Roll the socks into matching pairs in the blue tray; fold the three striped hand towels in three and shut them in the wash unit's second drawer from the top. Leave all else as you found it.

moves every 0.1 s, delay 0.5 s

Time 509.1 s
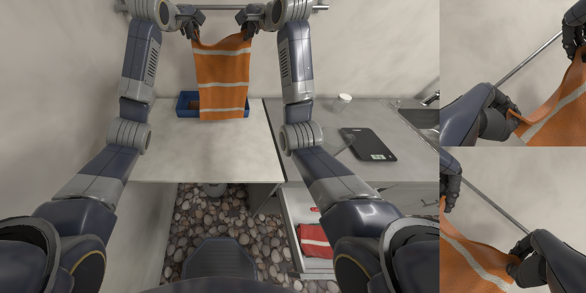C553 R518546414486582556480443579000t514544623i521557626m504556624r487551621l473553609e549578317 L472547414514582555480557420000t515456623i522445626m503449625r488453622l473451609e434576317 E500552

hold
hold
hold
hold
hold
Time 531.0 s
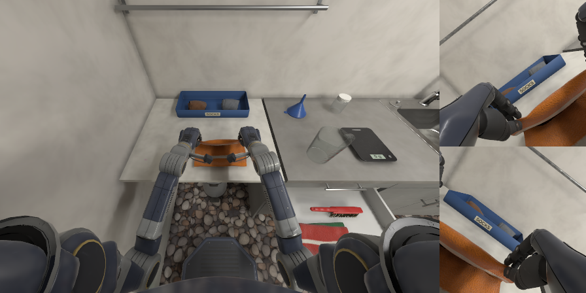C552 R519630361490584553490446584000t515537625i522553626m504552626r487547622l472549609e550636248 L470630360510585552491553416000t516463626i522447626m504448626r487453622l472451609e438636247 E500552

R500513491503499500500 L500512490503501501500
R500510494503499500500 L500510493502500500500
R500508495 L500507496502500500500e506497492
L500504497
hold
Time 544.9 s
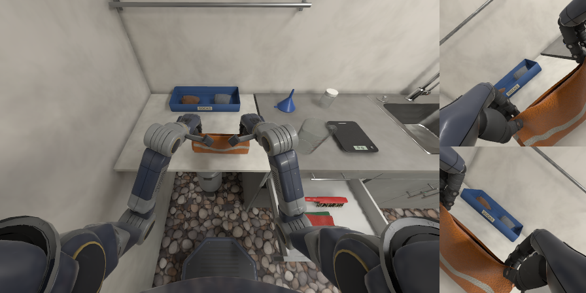C552 R518610353492594532482467593001t516536625i520551626m505553626r487548621l473549609e550631273 L473610353508594532483533407000t519462624i521444627m504450626r487452621l473451610e428629276 E500552

B495494500
B500493500
B499485500
B497474500
L507497495 B495465500
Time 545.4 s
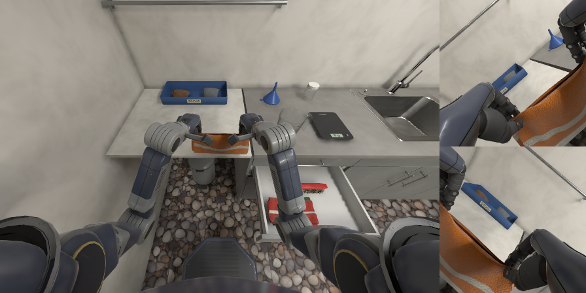C552 R517610354492594532482467593001t516536625i520551626m505553626r487548621l473549609e550631273 L472610354507594532483533407000t519462624i521444627m504450626r487453621l473451610e428629276 E500552

B494456500
B494449500
B493444500
B493440500
B492437500
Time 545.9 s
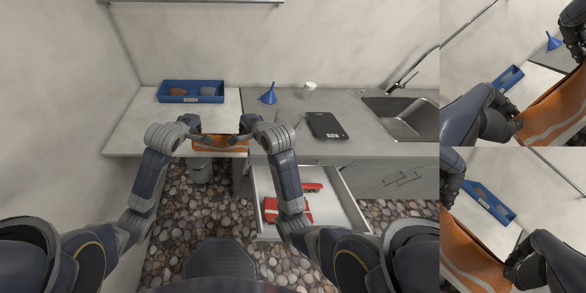C553 R518610353492594532482467593001t516536625i520551626m505553626r487548621l473549609e554631270 L473610353508594532483533407000t519462624i521444627m504450626r487452621l473451610e432629273 E500552

B492435500
B492434500
B492435500
B492438500
B493443500
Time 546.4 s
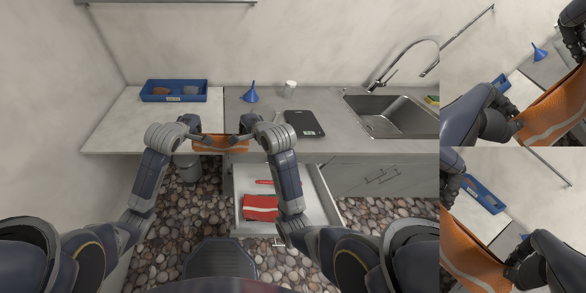C552 R518610354492594532482467593001t516536625i520551626m505553626r487548621l473549609e549631271 L473610353508594532483533407000t519461624i521444627m504450626r487452621l473451610e427629274 E500552

B494448500
B494454500
B495462500
B496471500
B497480500
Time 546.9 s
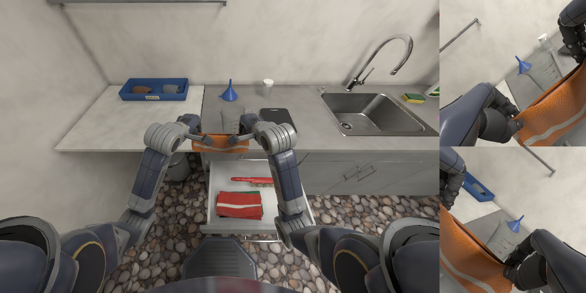C552 R517610354492594532482467593001t516536625i520551626m505553626r487548621l473549609e551631271 L472610353507595532483533407000t519461624i521444627m504450626r487452621l473451610e429629274 E500552

Li498524490 B499489500
hold
hold
Lt500469485m501511494
hold
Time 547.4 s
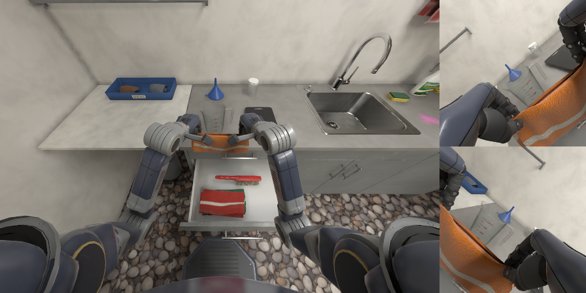C552 R517610354492594532482467593001t516536625i520551626m505553626r487548621l473549609e551631271 L472610353507595532483533407000t519461624i521444627m504450626r487452621l473451610e429629274 E500552

hold
hold
hold
hold
R500506496 L500506497
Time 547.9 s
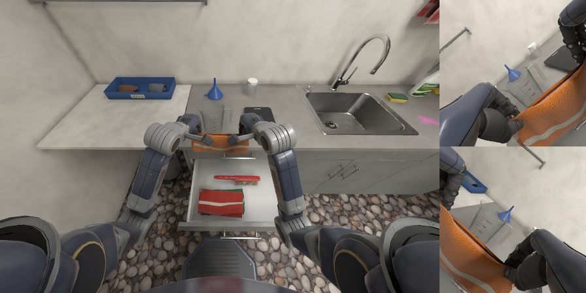C552 R518610354492594532482467593001t516536625i520551626m505553626r487548621l473549609e553631271 L473610353508595532483533407000t520462624i521444627m502450626r487452621l473451610e431629273 E500552

R501513493499500500500 L501513494499500500500
R501519491 L501520490
R501524489499500500500 L501524489499500500500
R502529488498500500500 L501529489498500500500
R502532489498500500500 L501532489498500500500
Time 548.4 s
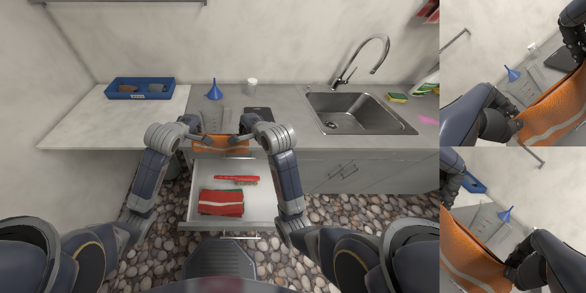C552 R518611354492594532482467593001t516536625i520551626m505553626r487548621l473549609e552631271 L473610353508594532483533407000t519461624i521444627m501450626r487453621l473451610e430629273 E500552

R501533490498500500500 L501533490498500500500
R501533490498500500500 L500533490498500500500
R502533491498500500500 L500533491498500500500
R501533492498500500500 L500533492
R501533493498500500500 L500533494499500500500
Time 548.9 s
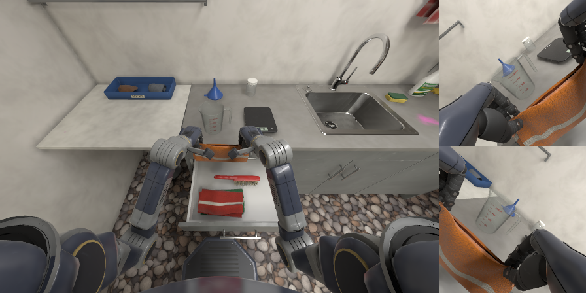C552 R518624349492595529482470594001t516536625i520551626m505553626r487548621l473549609e551634258 L473624348508595529483530406000t520461624i521444627m502450626r487453621l473451610e433634261 E500552

R500533494498500500500 L500534494498500499500
R500534494 L500534495498500499500
R500534495499500500500 L499533495498500500500
R500534495498500500500 L499533495
R501533496498500500500 L500533496499500500500
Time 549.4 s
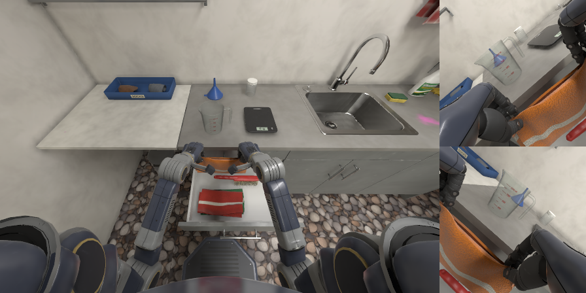C552 R518642344492596526482473595001t516536625i520551626m505552626r487548621l473549609e549636242 L474643344508596526482527405000t520461624i521444627m502450626r487453621l473451610e440636242 E500552

R501531497 L500531497498500500500
R500527497499501500500 L500528497
R500521498 L500521498
R500515499499500500500 L500514498
R501507499 L499507498499500500500
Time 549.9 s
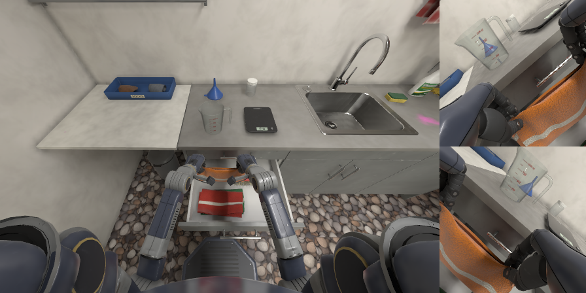C552 R519663342491597522482477596001t516535625i520551626m505552626r487548621l473549609e547635231 L474663342509597522482524404000t520462624i521444627m502451626r487453621l473451610e445634231 E500552

L499502499
R500499499
hold
hold
R501502501 L500502501
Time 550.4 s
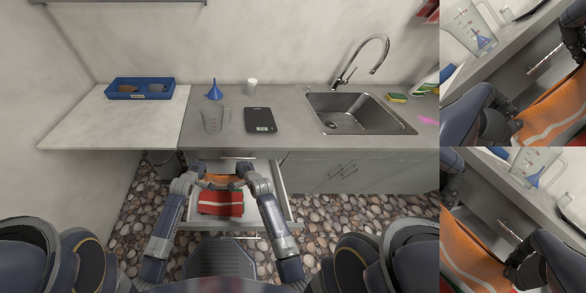C552 R519674341491598520482479596001t516535625i520551626m505552626r487548621l473549609e547634230 L474674341509597521482522404000t520462624i521444627m502451626r487453621l473451610e446634230 E500552

R501507503 L500507503
R501512504 L501511505501500500500
R501515505501500500500 L501514506
R501516505 L501516505
R501516503 L501516504
R501514501 L501514502501500500500
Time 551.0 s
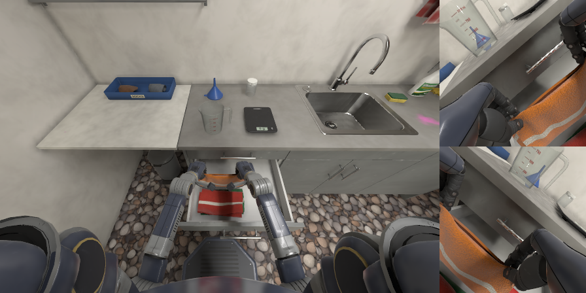C552 R519675342491598520482479596001t516535625i520551626m505552626r487548621l473549609e547634231 L474676342509598520482521404000t520462624i521444627m502451626r487453621l473451610e445634231 E500552

R501512500501500501500 L501512501
R501508500 L500509499
R500505499 L500505499
R500503495 L500503495
R500501489 L500501489
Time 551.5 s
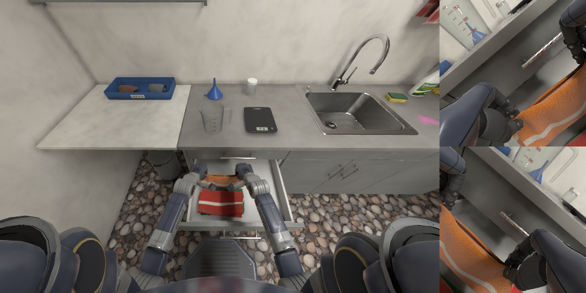C552 R519684344491597521482478596001t516535625i520551626m505552626r487548621l473549609e547635233 L474684345509597521482522404000t520462624i521444627m502451626r487453621l473451610e444635234 E500552

R500500483499500499500 L500500483
R500500479 L499500480
R500500478 L500500478499499500500e513494479
R500501478499500500500 L500500478
R500502479 L500502479498500500500
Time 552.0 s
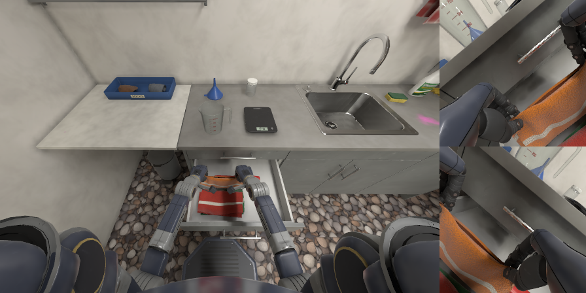C552 R519687342490597522483477596001t516535625i520551626m505552626r487548621l473549609e547634231 L475687342509597521482523404000t520462624i521444627m502451626r487453621l473451610e445635232 E500552

R500503480498500500500 L500503480498501500500
R500504480497500499500 L499504480498500501500
R500505480497500499500 L500505480497500501500m503511495
R500506481 L500506481497500500500
R500507483498499500500 L500507482497500500500
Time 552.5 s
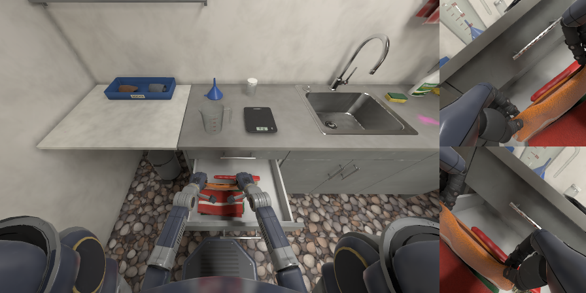C552 R519688331491598520483479596001t516535625i520551626m505552626r487548621l473549609e545632221 L474688332509598520483521404000t520462624i521444627m502451626r487453621l473451610e450631221 E500552

R500509484497499499500 L500509484497500501500
R500510485496500499500 L500510485497500501500m503510494
R500512486496500499500e495497494 L500512486497500501500
R500513488497500499500 L500513488496500501500
R500513489497500500500 L499513490496500500500
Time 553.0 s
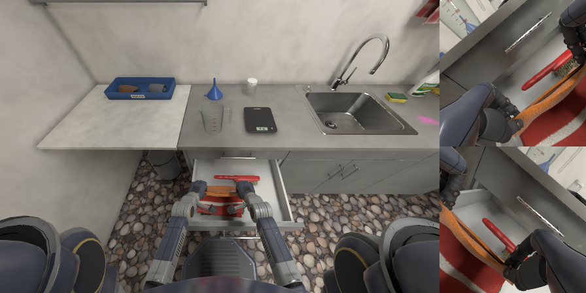C552 R519691322492598516482483597001t516535625i520551626m505552626r487548621l473549609e544629215 L474691322509598516482517403000t520462624i521444627m502451626r487453621l473451610e452629215 E500552

R500512491496500500500 L499512491497501500500
R500512493496500499500 L500512492497501501500
R500512494497500499500 L500512494496500501500
R500511495497500499500 L500511495i498524490
R500510496497500499500 L500509496497500501500
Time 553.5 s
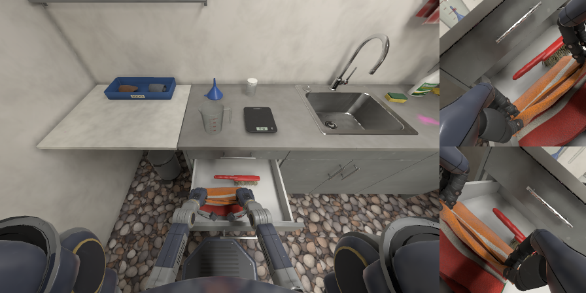C552 R519697314493599510481489598001t516535625i520551626m505552626r487548621l473549609e543627211 L475697315507599510482511402000t520462624i521444627m502451626r487453621l473451610e454627211 E500552

R500508498498500500500 L500508497
R500505499498500500500 L499506499498500500500
R501503499
hold
hold
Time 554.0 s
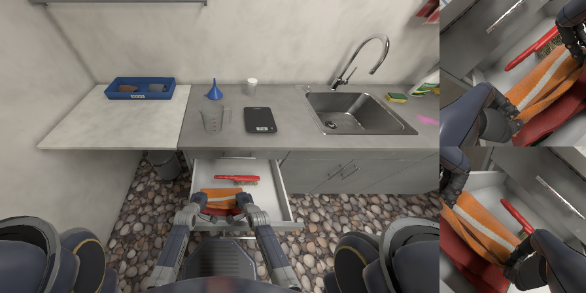C552 R519704311495600504481495598001t516535625i520551626m505552626r487548621l473549609e542628212 L475704311506600504481505402000t520462624i521445627m502452626r487453621l473451610e453627212 E500552

R500499499 L500500499
Rt502526489i499487495m500495497r500504501l498504501 Lt499475489i499518493m503505496r500496501l498496500
R500500498t500505497i501505500m499509499r499515502l496514502 L500500498t497496498i500500499m501490500r499485502l498488501
Rt499485500i501521501m499522500r499525501l499524501 Lt495516500i500481500m501476500r499476501l499475501
R500499498t499479500i501526499m500520500r500525500l501524499 L499499498t494522500i499479499m501475499r500476500l501477500
Rt500479500i500523497r501514499 Lt495524500i499482498m501481499r501485499l501486499
R500498499t500491500i500511498m500507500r501507499l502507498 L500499498t499511500i499489497r501492499l502493499
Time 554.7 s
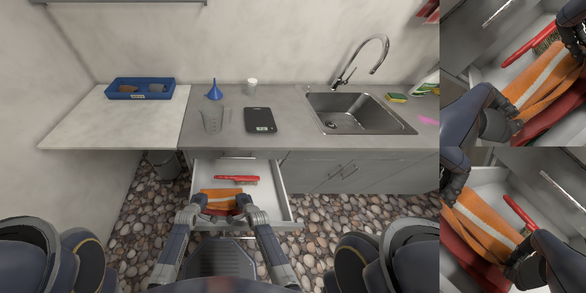C552 R519706310495600501481498598001t516535625i520551626m505552626r487548621l473550610e543628213 L475706311506600501481503402000t520462624i521445627m502452626r487452621l473451610e453628213 E500552

R500498499i500503500l501503499 Lt500503500i500497499m500497500l501495499
R500498498t500501500 L501498498t501498500i500501500
R500498498 L501497498m500501500
R500498498 L500497499
R499498498 L500497499
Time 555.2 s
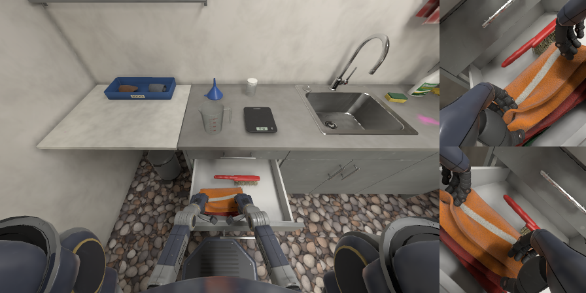C552 R519706310495600501481498598041t515518625i521574625m504573625r487575622l471577610e542628212 L474706310506600501481502402042t515482624i521424626m504425625r487425622l472425610e453627213 E500552

R499497498 L500497498
R500497498 L500498498
R500497498 L500498498
R500497499 L500497498
R500496499 L500496499
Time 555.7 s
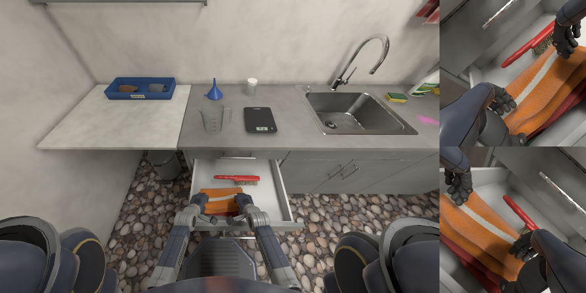C552 R519705309495600501481498598046t515516624i521577625m504577626r487578622l472579609e542628212 L474705309506600501481502402046t515484624i521423625m504423625r487422622l473420609e453627212 E500552

R500496499 L500496500
R500496500 L500496500
R500495501 L500495501
R500493501 L500493501
R500493501 L500493501
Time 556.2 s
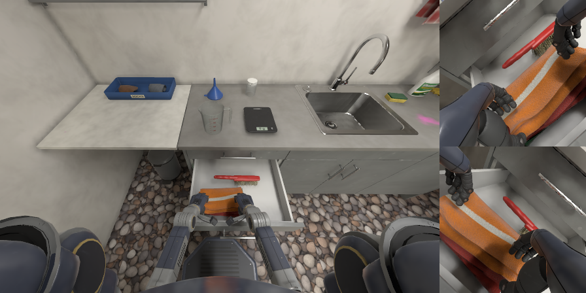C552 R519703308495600501481498598046t515516624i521577625m504577626r487578622l472579609e542627211 L474703309506600501481502402046t515484624i521423625m504423625r487422622l473420609e454626211 E500552

R500496500 L500495500
hold
hold
hold
hold
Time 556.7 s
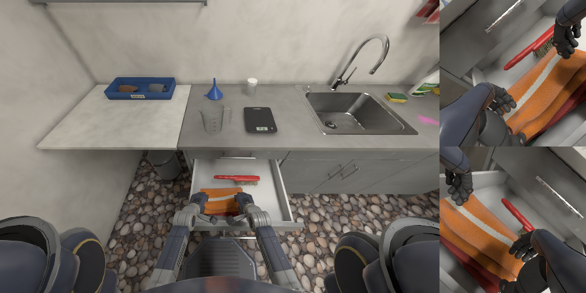C552 R519701309495600501481498598046t515516624i521577625m504577626r487578622l472579609e542627210 L474701309506600501481502402046t515484624i521423625m504423625r487422622l473420609e454626210 E500552

hold
R500500500
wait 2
R500497500 L500497500
R500493501 L500494500
R500489501 L500490501e505498498
R500486501 L500486501
R500483501 L500483501
R500481501 L500480501
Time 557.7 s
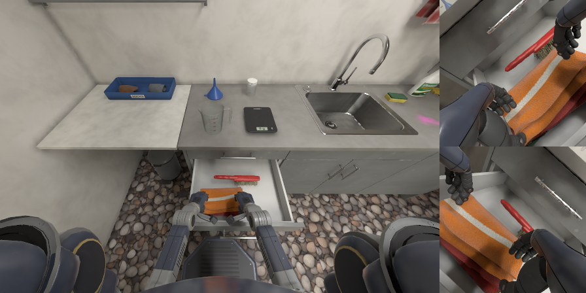C552 R519700309495600501481498598046t515516624i521577625m504577626r487578622l472579609e542627210 L474700309506600501481502402046t515484624i521423625m504423625r487422622l473420609e454626210 E500552

R500478501501500500500 L499478501501500500500
R500476501 L499476501
R501477501501500500500 L499477500501500500500
R501478501 L499478500
R501482501 L499482500
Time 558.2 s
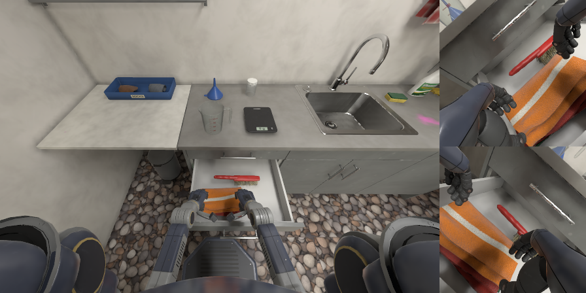C552 R519692310495600501481498598046t515516624i521577625m504577626r487578622l472579609e542626209 L474692310506600501481503402046t515484624i521423625m504423625r487422622l473420609e455625209 E500552

R500487501 L499487500
R500493500 L499493500501500500500
R500498500501500500500
L500500499500500500500
R500500499
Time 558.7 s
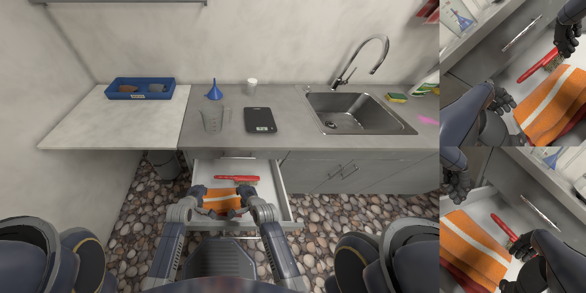C552 R520680311495600503481496598046t515516624i521577625m504577626r487578622l472580609e542625208 L474679311506600503481504402046t515484624i521423625m504423625r487422622l473420609e456624207 E500552

R501500498t500504500i500496500m500495500r500496500l500495500
R506499494499500500500t500512500i500488500m500487500r500488500l500487500
R511499489498501500500t500512500i500488500m500487500r500488500
R517499483496501499500t500511500i500488500m500488500r500488500l500489500
R521499478495501498500t500503500i500495500r500494500l500495500
